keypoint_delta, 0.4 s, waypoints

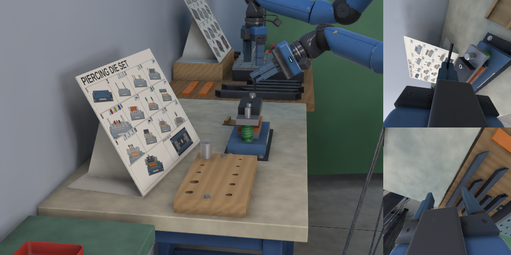R 217 356 2050, 0 100 0, -43 0 90, 70. L 180 330 1628, -87 50 0, 50 87 0, 6. Base. Camera 513, 0 28 96, 100 1 0

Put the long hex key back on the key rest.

R500500500 L494509527498495504503505504 B500500500
